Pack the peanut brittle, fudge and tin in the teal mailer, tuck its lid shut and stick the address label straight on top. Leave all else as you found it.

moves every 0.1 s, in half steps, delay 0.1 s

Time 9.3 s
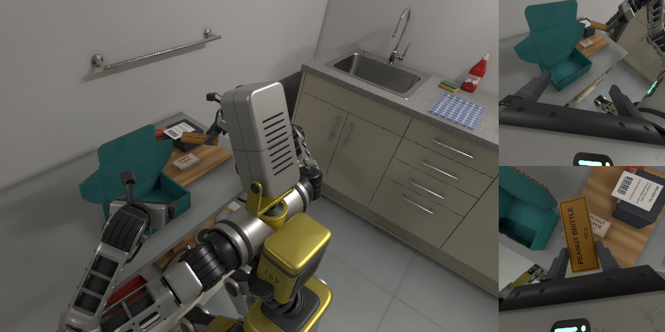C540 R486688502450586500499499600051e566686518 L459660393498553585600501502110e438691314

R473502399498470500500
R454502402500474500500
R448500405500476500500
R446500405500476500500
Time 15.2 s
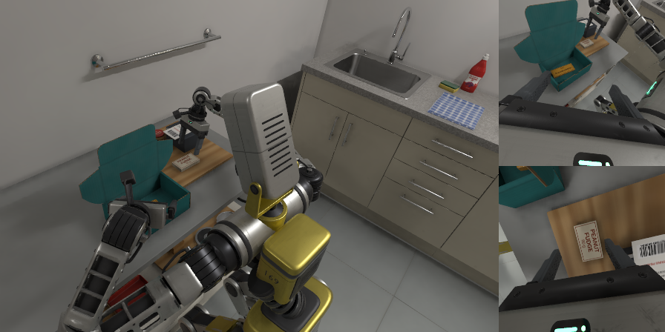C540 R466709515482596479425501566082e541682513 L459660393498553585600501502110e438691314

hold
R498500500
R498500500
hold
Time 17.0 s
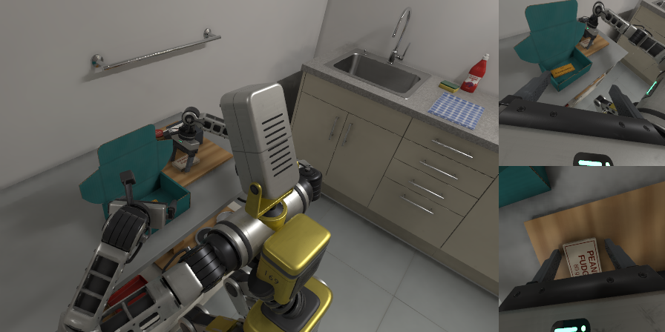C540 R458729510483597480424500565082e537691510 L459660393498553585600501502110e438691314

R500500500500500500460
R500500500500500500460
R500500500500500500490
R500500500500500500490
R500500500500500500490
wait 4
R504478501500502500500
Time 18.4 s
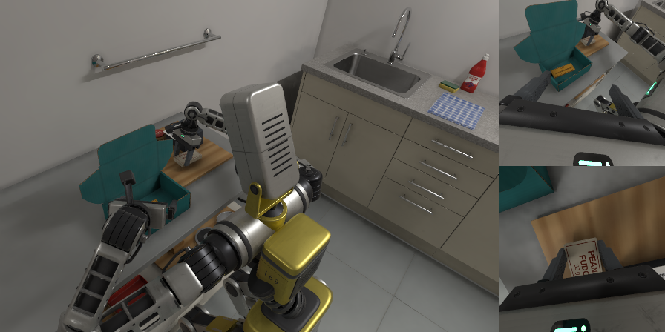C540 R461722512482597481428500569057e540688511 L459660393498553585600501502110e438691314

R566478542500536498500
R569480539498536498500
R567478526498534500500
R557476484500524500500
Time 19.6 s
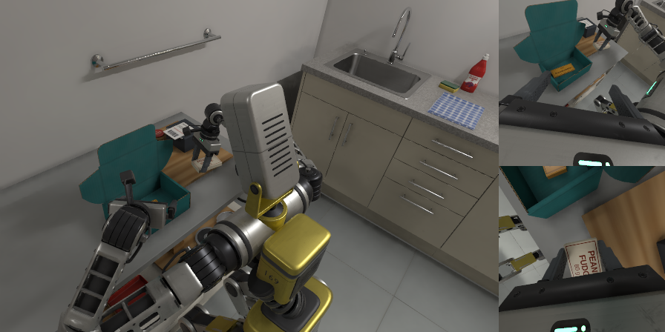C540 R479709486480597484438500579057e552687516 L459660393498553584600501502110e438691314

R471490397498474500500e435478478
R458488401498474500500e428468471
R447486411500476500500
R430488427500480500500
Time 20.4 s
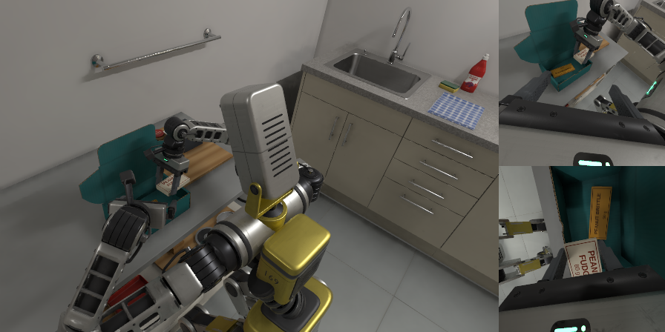C540 R454706450486597479417501556057e518678498 L459660393498553584600501502110e438691314

R446512484500512502500
R470508496
hold
hold
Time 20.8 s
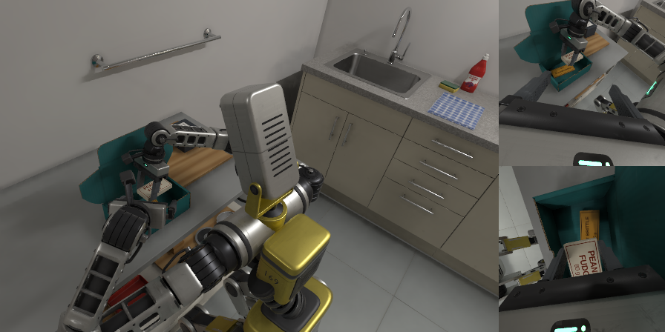C540 R441708446484597479421500562057e510677490 L459660393498553584600501502110e438691314

hold
hold
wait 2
R487516504
R479536507
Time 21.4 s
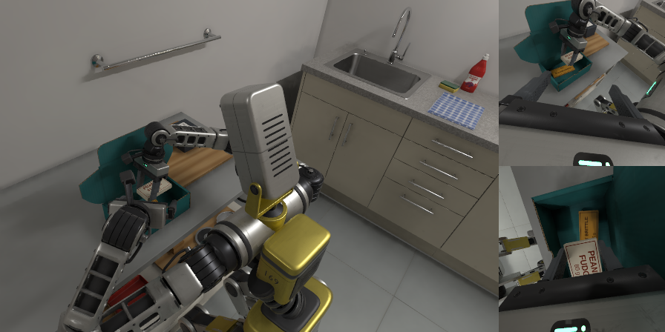C540 R441708446484596479422500562057e510677490 L459660393498553585600501502110e438691314

R483560504
R494572501
R500564500
R502548500
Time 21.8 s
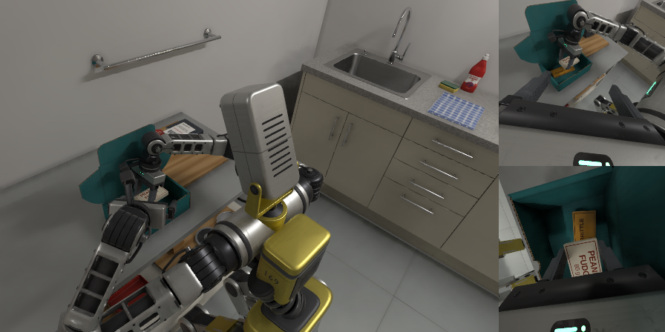C540 R438720447484597479422500562057e510683489 L459660393498553585600501502110e438691314

R500534500
R500524500
R500512500
R500504500502500500514
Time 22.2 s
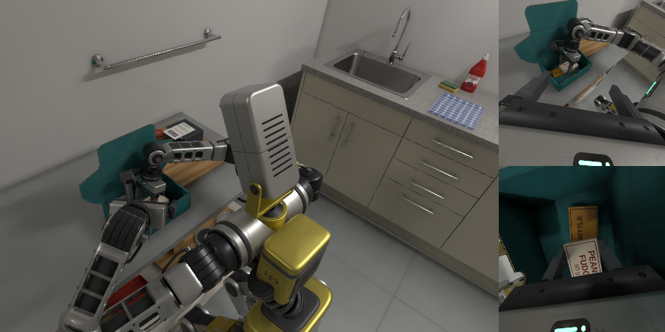C540 R438728447484596479422500562057e511688490 L459660393498553585600501502110e438691314

hold
hold
hold
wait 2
R500474500
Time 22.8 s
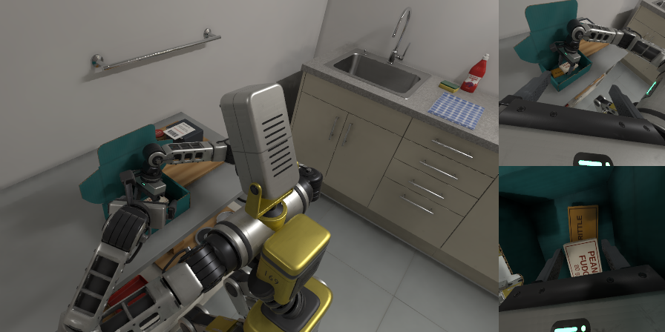C540 R438729447484597480422500562071e511688489 L459660393498553585600501502110e438691314

R502448502
R507422505500502500500
R518412513498504500500
R543434535498506500500
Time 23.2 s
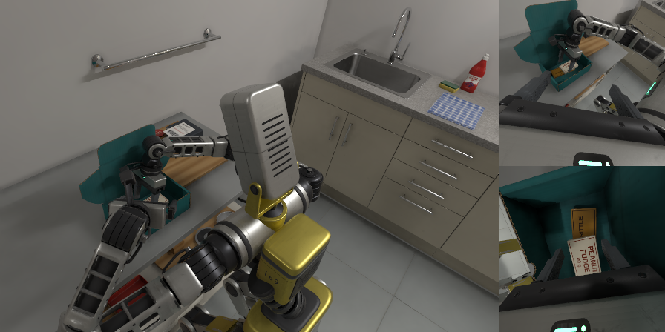C540 R439719448484597480422500562071e511682490 L459660393498553585600501502110e438691314

R570466559500510498510
R583482569500514498500
R583486569500514498500
R582490573500516498500
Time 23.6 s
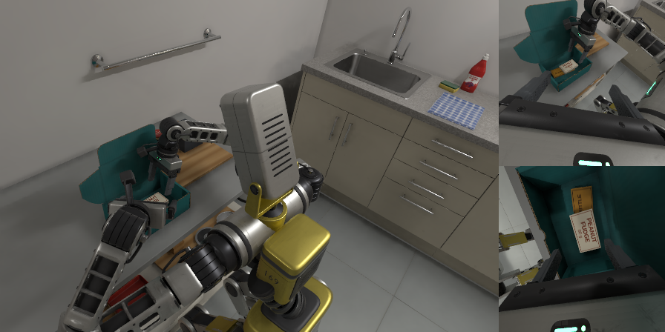C540 R452708458482597481427500568081e522679501 L459660393498553585600501502110e438691314

R579492577500520498500
R577494578498524498500
R575496582499526496500
R572498584501530496500
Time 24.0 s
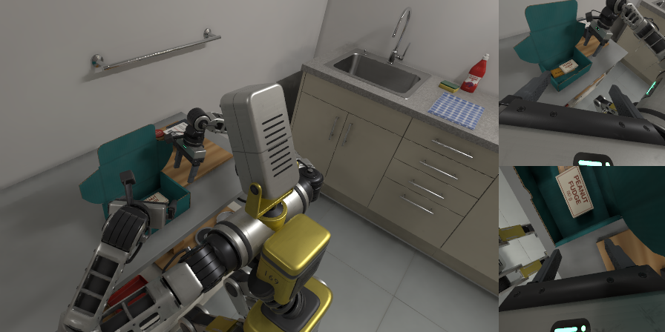C540 R470706474480597484438500578081e541680513 L459660393498553585600501502110e438691314

R570498585501532496500
R570498585499532496500
R570498585499534496500
R570498585501534496500
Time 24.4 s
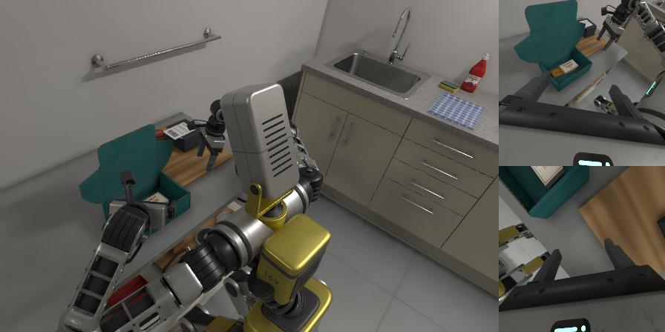C540 R486705493479597488458502591081e561681518 L459660393498553585600501502110e438691314

R570498585501532496500
R570498585501534496500
R568498585501534496500
R568498585501532496500
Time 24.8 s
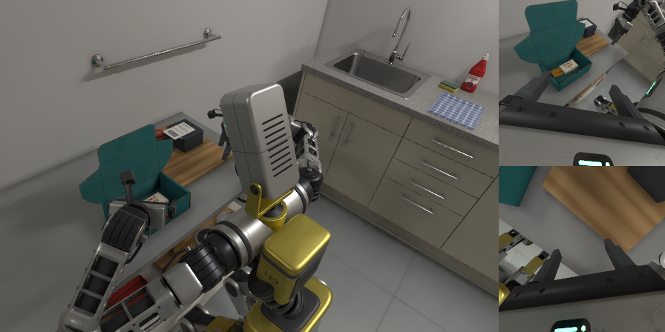C540 R502705511479597493483503598081e579681517 L459660393498553585600501502110e438691314

R570498587501532496500
R570498585501534496500
R570498585501534496500
R570496585500534498500
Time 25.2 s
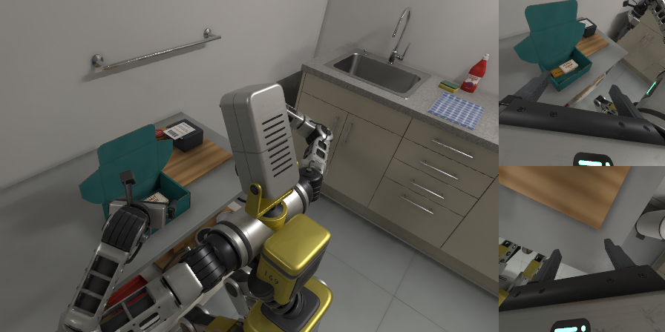C540 R517704530480598498508503600081e592680514 L459660393498553585600501502110e438691314

R570496585500534498500
R570498585501532496500
R570498585501532496500
R570498583503534496500
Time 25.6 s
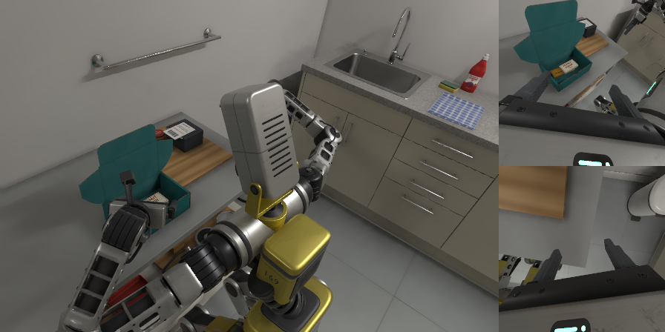C540 R533704548482598503533503594081e599679512 L459660393498553585600501502110e438691314

R567498581503532496500
R553498567500526498500
R536498546500518498500
R519498523502508498500
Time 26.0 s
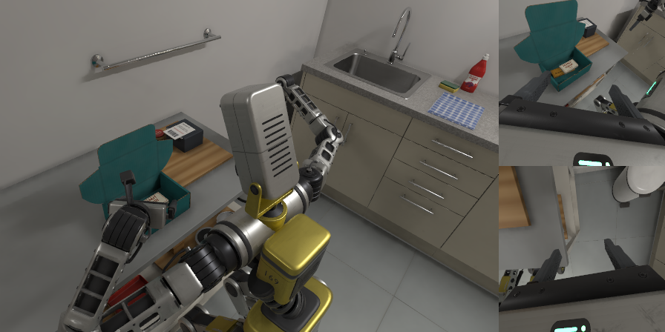C540 R548703565485599506554503584081e599678512 L459660393498553585600501502110e438691314

hold
hold
hold
hold
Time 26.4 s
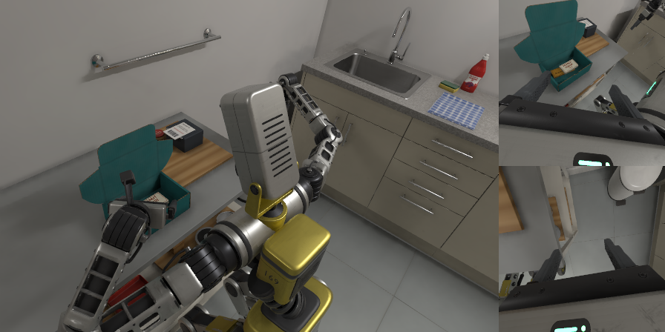C540 R550703568486599508557502582081e599678512 L459660393498553585600501502110e438691314

R500490500e500486500 L500490500e500490500
R500474500e500470500 L500474500e500474500
R500458500e498460500 L500458500e500458498
R500454500e498458502 L500452500e503450496
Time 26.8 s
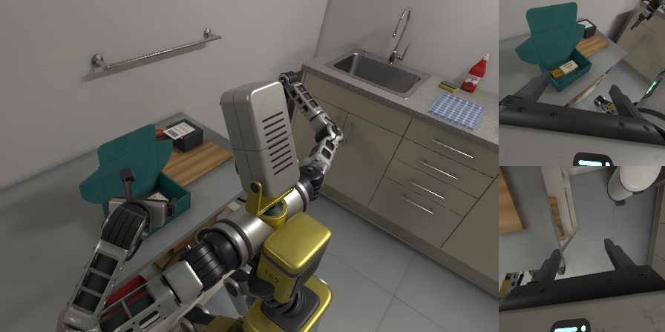C540 R550700568486599508557501582081e599675512 L459657393498553585600501502110e438688314

R500454500e498456502 L500454500e500452498
R500462500e498462500 L500462500e500462500
R500476500500502500500e502468498 L500476500e499480506
hold
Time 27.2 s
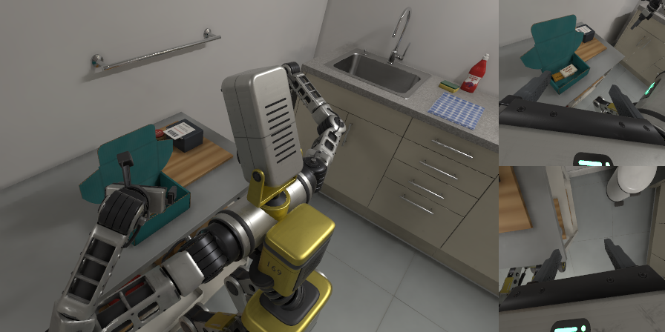C540 R550690568486599508557501582081e599666512 L459647393498554584600501502110e438678313

hold
hold
hold
hold
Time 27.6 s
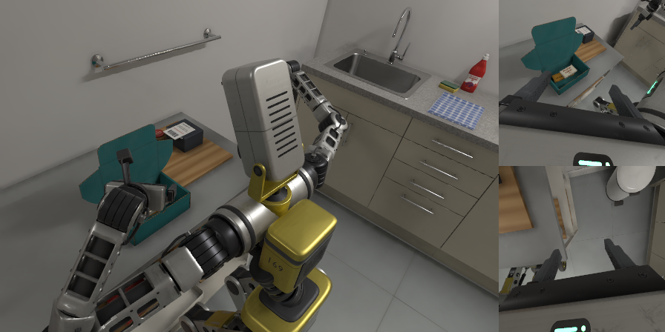C540 R550690568486599508558501582081e599664512 L459646393498553585600501502110e438678314

B499500502
B499500509
B500500521
R498500500 B500500533
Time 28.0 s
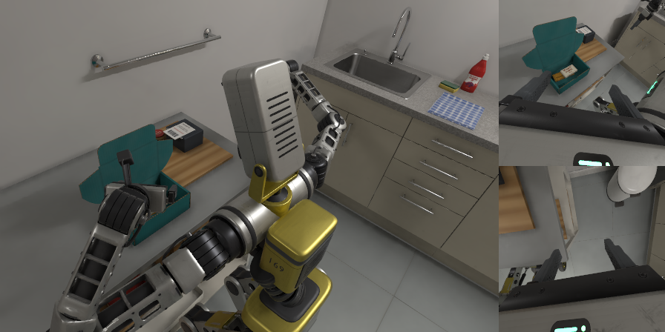C540 R547689568486599508556501583081e598664512 L459646391496553584600501504110e439677312

R496500499 B500500543
L500500498 B500500553
R498500500500498500500 L500500498 B500500561
B500500567
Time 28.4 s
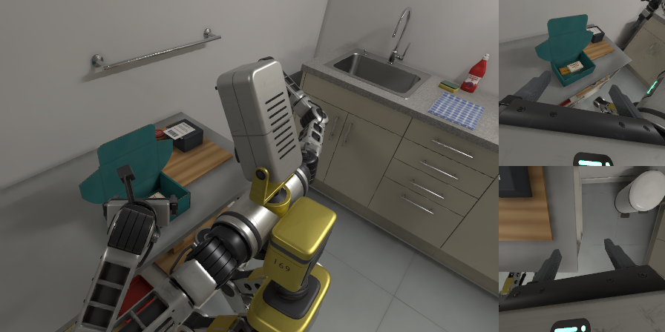C540 R522689567485599505543502590081e582664518 L460646379484553583598501518110e450678300

R498498500 B500500572
B500500576
B500500577
B500500577
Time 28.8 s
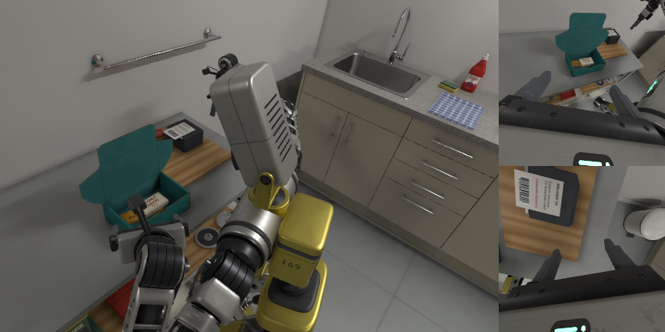C540 R483689558484599502521502598081e554664524 L466646361466553577592501539110e473678283

B500500574
B500500570
B500500565
B500500558
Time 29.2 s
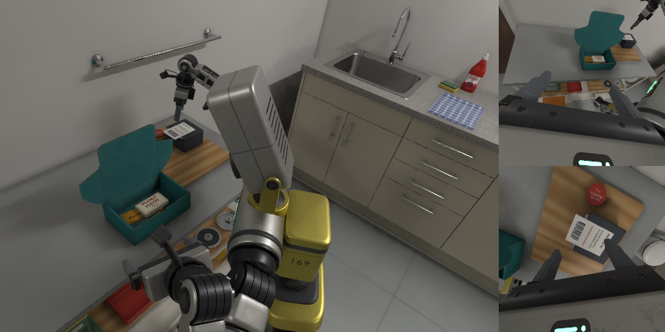C540 R448689541484599498499502600081e524664524 L475646345450553568581501559110e500678270

B500500548
R502500502 B500500538
B500500528
B500500517
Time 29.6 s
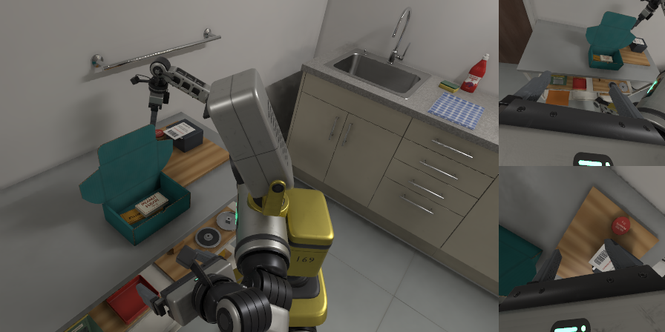C540 R429689527485599496486501599081e504664520 L482646337441553560572501569110e519678265

R502500502500502500500 L498500502
hold
hold
hold
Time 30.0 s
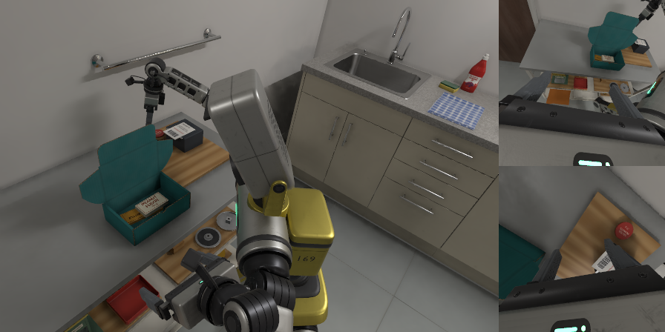C540 R427689525485599496485501599081e501664519 L483646336440553559571501571110e523677265

R500510516500508500500
R501520536500518500500
R500532557500528498500
R498538568502534498500
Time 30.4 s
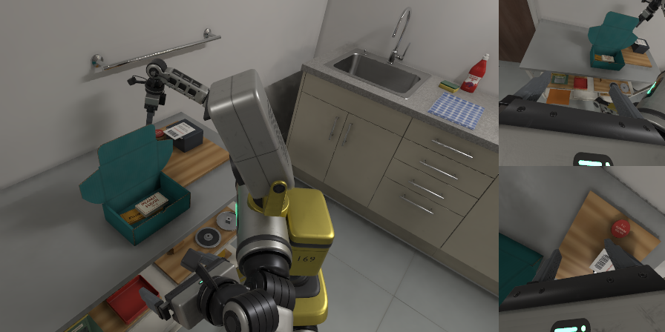C540 R427692531485599497494502600081e501664519 L483646336440553559571501571110e523677265

R497542574502536500500
R499542577502536500500
R501542577500536498500
R499540573500536498500
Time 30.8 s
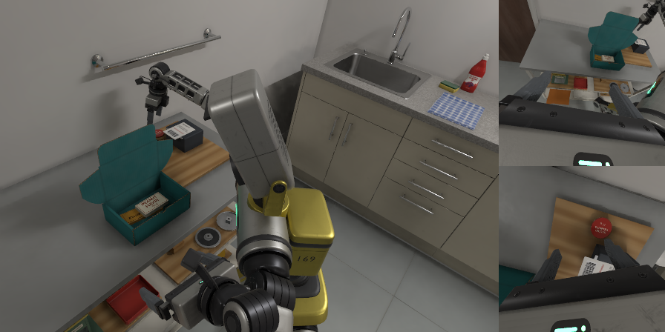C540 R427701547486599502521501598081e499666518 L483646336440553559571501571110e523677265

R499532559502530500500
R500522540502520500500
R501510520502510500500
R499502506
